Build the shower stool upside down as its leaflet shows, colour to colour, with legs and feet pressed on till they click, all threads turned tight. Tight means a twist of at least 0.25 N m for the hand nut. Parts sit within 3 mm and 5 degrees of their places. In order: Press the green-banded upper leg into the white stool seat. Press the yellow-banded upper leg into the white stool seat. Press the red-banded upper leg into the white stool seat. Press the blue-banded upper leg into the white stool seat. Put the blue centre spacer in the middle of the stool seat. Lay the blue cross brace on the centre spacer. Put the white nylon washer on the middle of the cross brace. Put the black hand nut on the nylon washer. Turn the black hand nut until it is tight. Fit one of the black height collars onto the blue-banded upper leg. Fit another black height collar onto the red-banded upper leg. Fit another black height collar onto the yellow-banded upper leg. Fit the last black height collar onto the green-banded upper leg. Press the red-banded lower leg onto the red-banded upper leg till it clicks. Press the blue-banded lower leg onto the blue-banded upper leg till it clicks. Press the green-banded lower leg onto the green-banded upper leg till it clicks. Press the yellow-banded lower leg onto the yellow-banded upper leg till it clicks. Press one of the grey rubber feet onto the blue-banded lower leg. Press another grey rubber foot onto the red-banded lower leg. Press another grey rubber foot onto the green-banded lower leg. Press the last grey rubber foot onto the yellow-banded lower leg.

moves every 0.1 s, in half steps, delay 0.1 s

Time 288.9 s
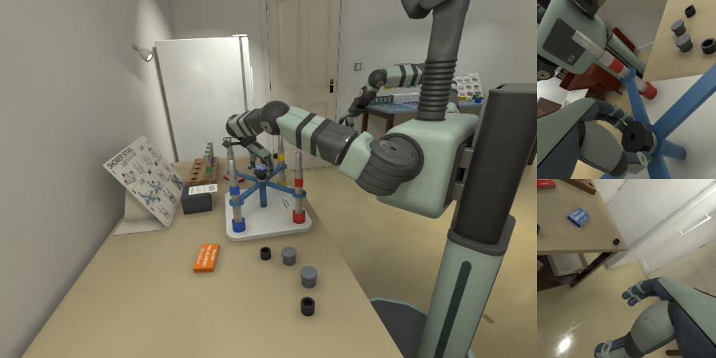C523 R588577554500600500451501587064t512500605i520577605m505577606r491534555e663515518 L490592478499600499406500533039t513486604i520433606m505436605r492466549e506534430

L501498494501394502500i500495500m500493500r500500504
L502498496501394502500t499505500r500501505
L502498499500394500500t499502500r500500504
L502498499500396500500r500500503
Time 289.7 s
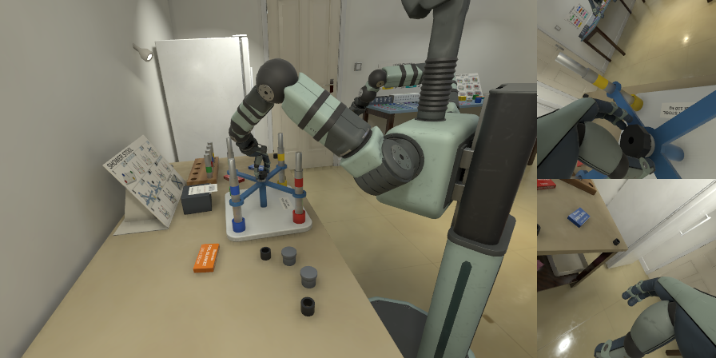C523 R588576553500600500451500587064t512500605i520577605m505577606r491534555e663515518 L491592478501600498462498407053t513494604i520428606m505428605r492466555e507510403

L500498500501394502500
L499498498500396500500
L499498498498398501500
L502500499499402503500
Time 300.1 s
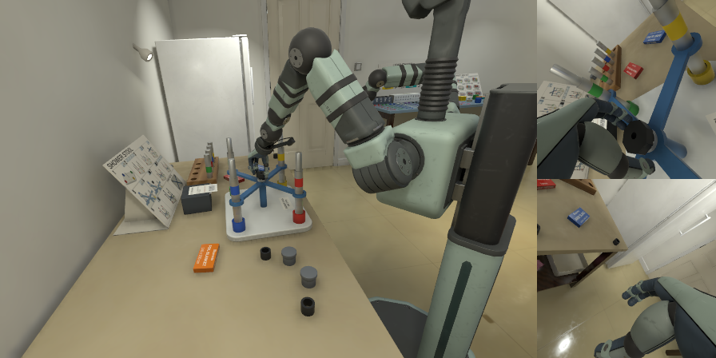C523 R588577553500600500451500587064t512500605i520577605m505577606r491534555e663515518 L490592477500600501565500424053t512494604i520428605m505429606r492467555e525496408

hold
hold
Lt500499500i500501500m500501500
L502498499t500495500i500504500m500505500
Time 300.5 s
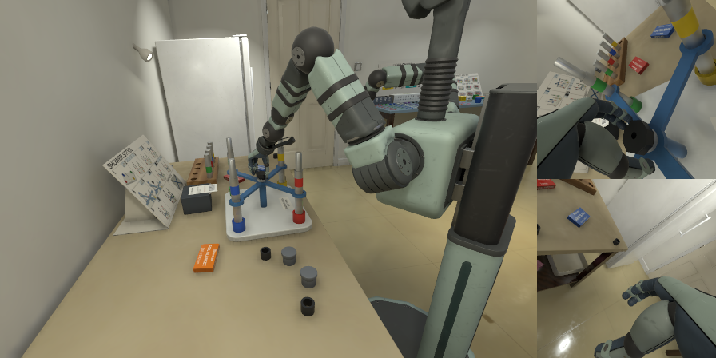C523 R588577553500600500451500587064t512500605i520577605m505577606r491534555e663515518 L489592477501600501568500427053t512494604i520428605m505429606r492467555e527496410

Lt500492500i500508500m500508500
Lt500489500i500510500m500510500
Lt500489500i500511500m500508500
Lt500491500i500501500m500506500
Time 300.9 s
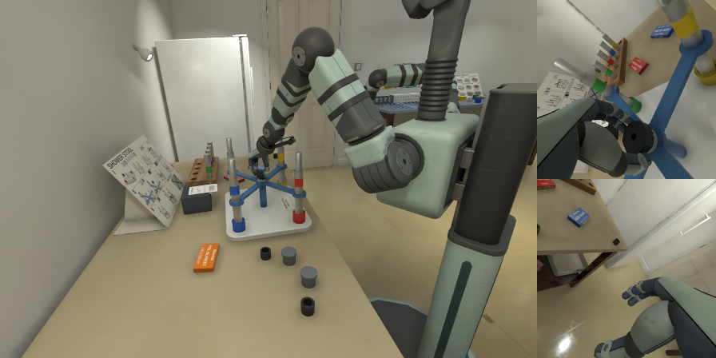C523 R588577553500600500451500587064t512500605i520577605m505577606r491534555e663515518 L489592477501600501568500427036t512485605i520436606m505437606r492467555e527496410

Lt501495499i499504499m500503499
L501500497t501485496i499508498m500507497r500500498
L501500497500502500500t502477493i499514497m500512495
L501500497500518500500t502476493i499514497r500500497
L501498497500540500500t502475493i498515497m500513496
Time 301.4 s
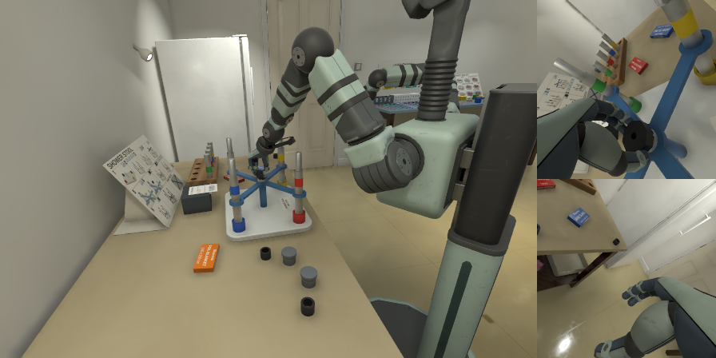C523 R588577553500600500451500587064t512500605i520577605m505577606r491534555e663515518 L489592477500600500567500426032t513483604i520437605m505439605r492466553e527496410

L502498499500552500500i498516497r500500498
L501498497500556500500r500500498
L502498496500556500500r500500498
L502498496502558499500
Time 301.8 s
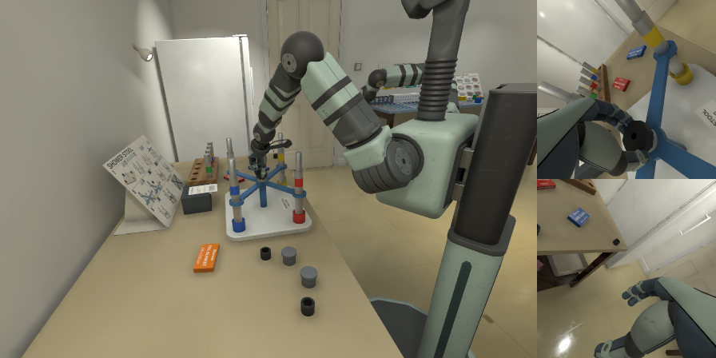C523 R588577553500600500451500587064t512500605i520577605m505577606r491534555e663515518 L489592477500600500536500407032t513483604i520437606m505439605r492466551e521498405

L501500497502556499500i498516496r500500498
L501498497500556500500
L502498496500556500500
L502498496500556500500r500499499
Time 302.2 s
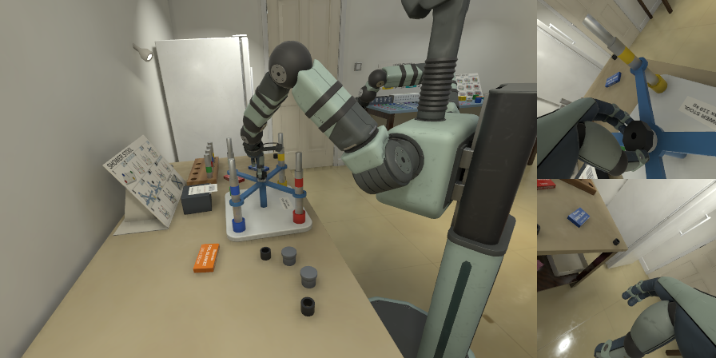C523 R588577553500600500451500587064t512500605i520577605m505577606r491534555e663515518 L489592477500600500497500400032t512483604i520437606m505439605r492466549e514502402

L501498497500556500500
L501498497500558500500
L501498497500556500500
L501498497500556500500r500499499
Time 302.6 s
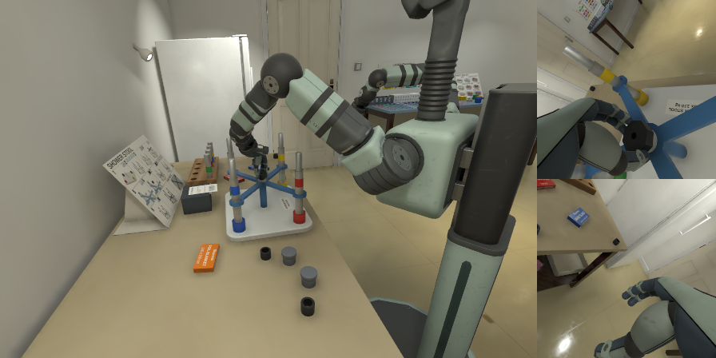C523 R588577553500600500451500587064t512500605i520577605m505577606r491534555e663515518 L489592477500600501457501410032t513483604i520437606m505439605r492465548e510507404

L501498497500556500500
L499498496500556500500
L499498496500544500500
L501498497500530500500
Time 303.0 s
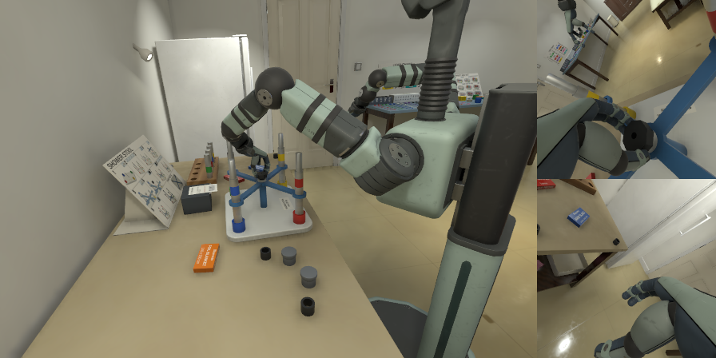C523 R588577554500600500451500587064t512500605i520577605m505577606r491534555e663515518 L489592477500600501426500433032t514483604i520437606m505440605r492465547e506514409

L502498499500520500500
L502498499500518500500
L501498497500518500500
L501498497500520500500t499475492r500499500
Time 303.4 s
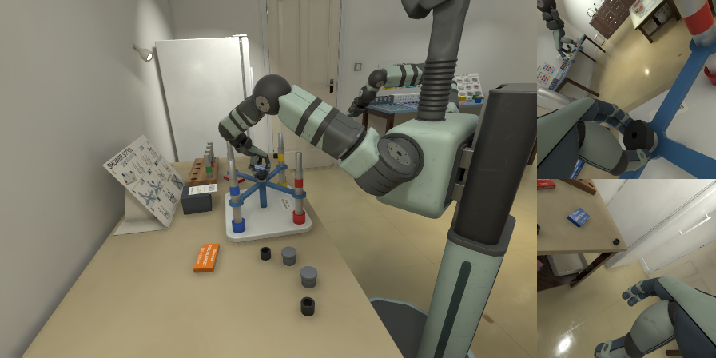C523 R588577553500600500451500587064t512500605i520577605m505577606r491534555e663515518 L489592478500600501417500445032t515483605i520437606m505440605r492465547e504518412

L501498497500520500500
L501498497500520500500
L501498497500518500500
L501498497500518500500t497476493i499516496
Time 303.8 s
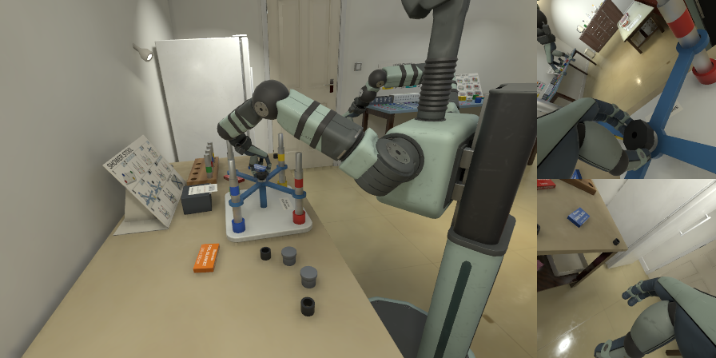C523 R588577553500600500451500587064t512500605i520577605m505577606r491534555e663515518 L489592478500600501410500457032t515483604i520437606m505440605r492464547e503521414

L501498497500520500500
L502498499500520500500
L500498500500530500500
L499498498500546500500
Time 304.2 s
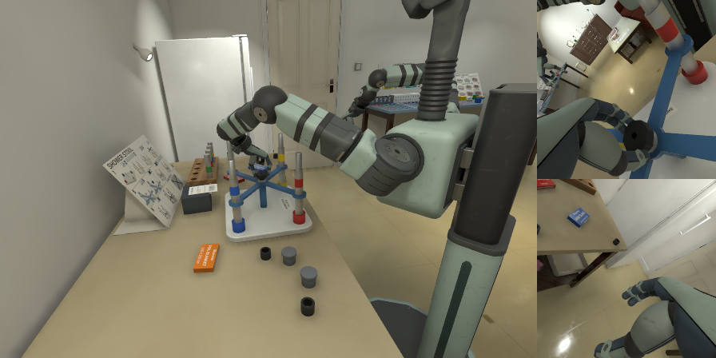C523 R588577553500600500451500587064t512500605i520577605m505577606r491534555e663515518 L490592478500600500405500470032t513483604i521437606m505440606r492464547e503524416

L501498497501554502500
L501500497500490500500
hold
hold
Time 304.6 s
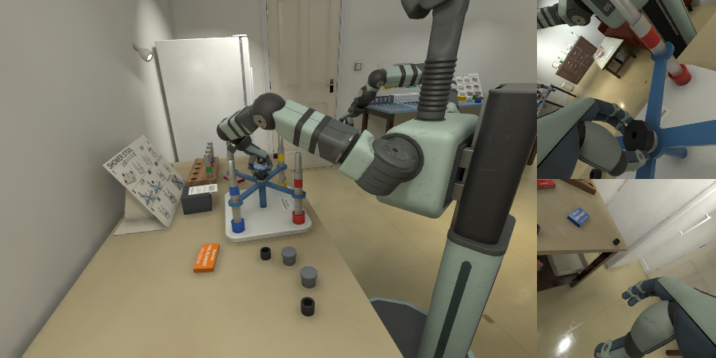C523 R588577554500600500451501587064t512500605i520577605m505577606r491534555e663515518 L489592478500600500402500480031t511482604i521438606m505440605r492464547e502528420

Lt504476493
hold
L502498499500504500500
L502498499500528500500
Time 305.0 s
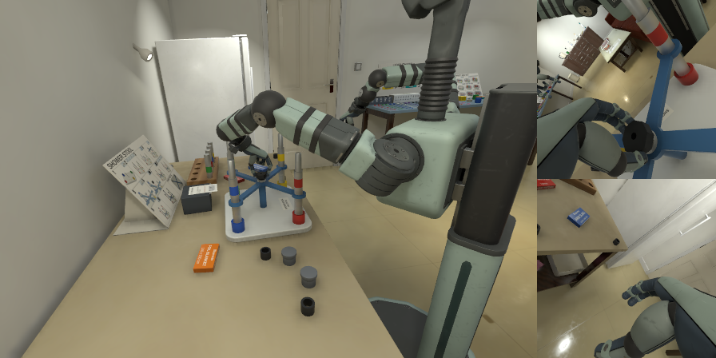C523 R588577553500600500451500587064t512500605i520577605m505577606r491534555e663515518 L490592478500600500402500479031t510482604i521438605m505440605r492464547e502527418

L502498499502548499500
L502498499502538499500
L501498497
hold
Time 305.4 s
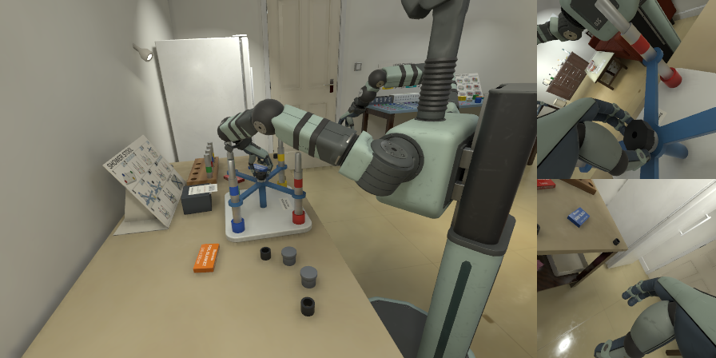C523 R588577554500600500451500587064t512500605i520577605m505577606r491534555e663515518 L490592478501600500400501502031t514483604i521437605m505441605r492464547e502532422

hold
hold
L501498497500528500500
L501498497500550500500
L501498497500540500500
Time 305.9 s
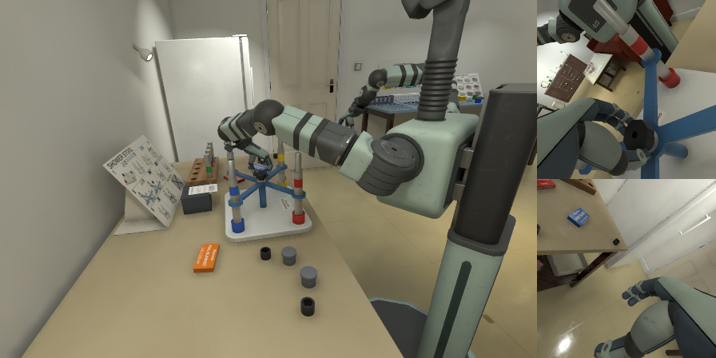C523 R588576553500600500451500587064t512500605i520577605m505577606r491534555e663515518 L490592478500600500400500509031t514483604i521437605m505441605r492464547e502534423

hold
Lt497476493i498517496m500510497
hold
hold
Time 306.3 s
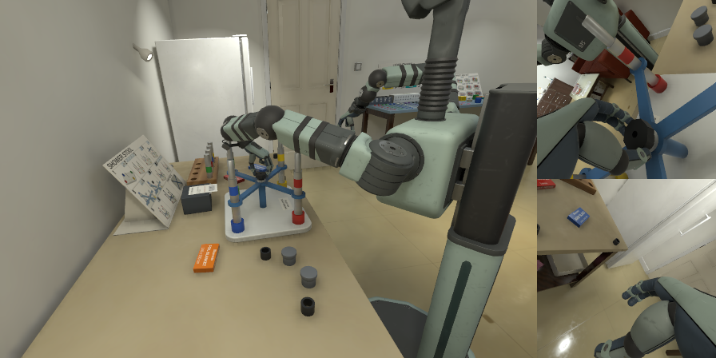C523 R588577554500600500451500587064t512500605i520577605m505577606r491534555e663515518 L490592478500600500403500526031t516482604i521437606m504441605r492464547e503537427

Lt496476492m501510496
hold
hold
L499498496500520500500
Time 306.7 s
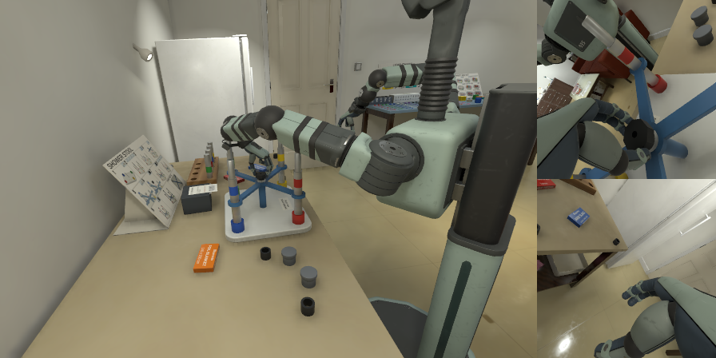C523 R588577553500600500451500587064t512500605i520577605m505577606r491534555e663515518 L490592478501600500403500526031t515482604i520437606m505441605r492464547e503537427

L499498496500534500500e513510523
L501498497500526500500
Lt495477493
L501498497501504502500
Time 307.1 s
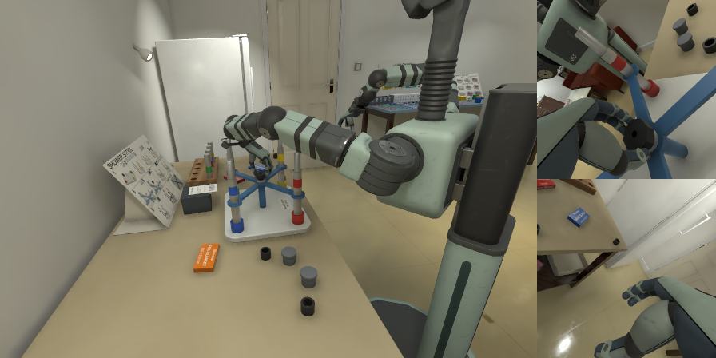C523 R588577554500600500451500587064t512500605i520577605m505577606r491534555e663515518 L490592478501600500408501540031t515482604i521436606m505441605r492464547e504538429

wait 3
Lt497488497i499509498m501506498
L501498497500500500500t500501500i500501500m500501500
Li500499500m500499500
hold
Lt499500500i500499500m500499500
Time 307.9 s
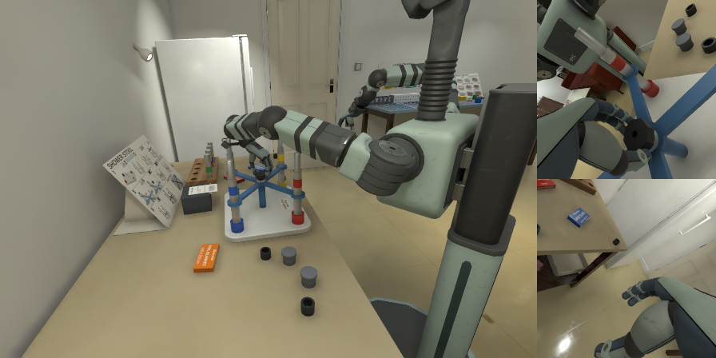C523 R588577553500600500451500587064t512500605i520577605m505577606r491534555e663515518 L490592478500600500409500541034t515484604i521435606m505440606r492464547e505537430

Lt499501500m500499500
Lt499505500i500496500m500495500
Lt499508500i499492499m500489499r500501504
Lt499510500i499490499m501487499r500502505
Lt499507500i499494500m501492500r500502506
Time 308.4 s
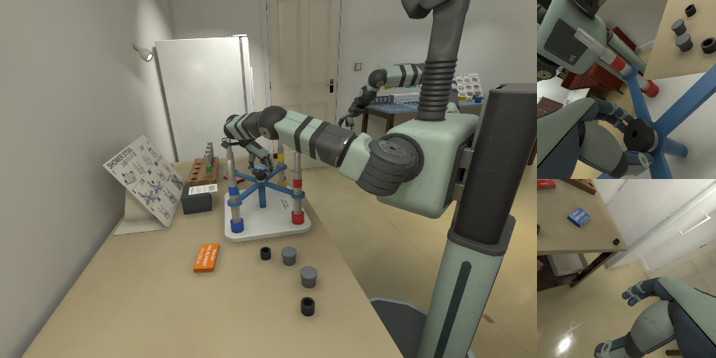C523 R588577553500600500451500587064t512500605i520577605m505577606r491534555e663515518 L490592478500600500409500541047t514490604i520428605m505431605r492464549e505537430

L502490496i500499500r500501504
L502482496i500502500r500501503e503488498
L501482497
L501486494t500497500i500502500m500502500
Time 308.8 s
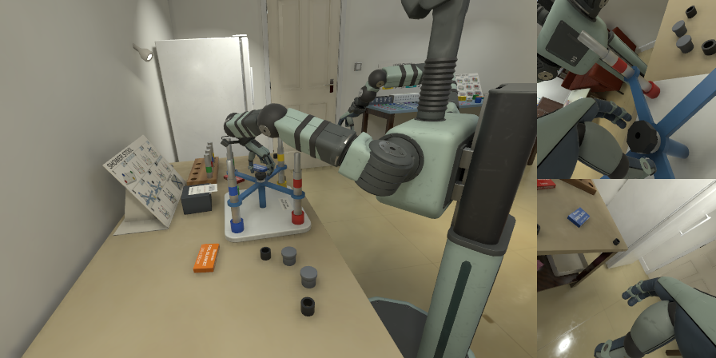C523 R588577553500600500451500587064t512500605i520577605m505577606r491534555e663515518 L490590478500600500409500541057t513495604i520426605m505426606r492466554e505536429

L501472487500498500500t500495500i500505500m500505500r500500501
L500454478500492500500i500505500
L501450454500480500500t500496500i500503500m500502499
L503458428500470500500t500488499i500506500m500505499r500499498
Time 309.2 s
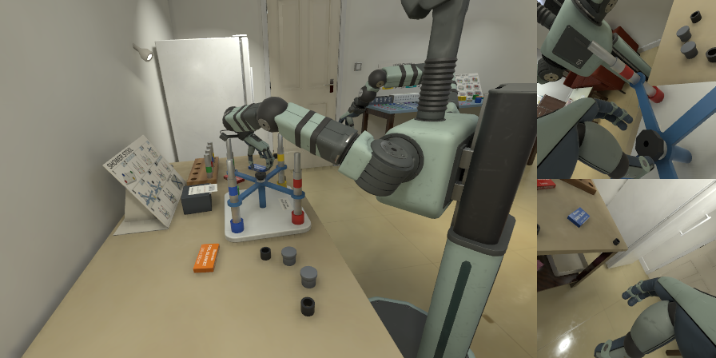C523 R588577554500600500451500587064t512500605i520577605m505577606r491534555e663515518 L490584475500600500407500537048t513491604i520430605m505430606r492466555e505531427

L503464414500464500500t500498500i500502500m500502500r500499500
L505468413500462500500t499502500i500500501m500500501r500500501
L505470413500462500500i500498500
L504472416500462500500m500499500
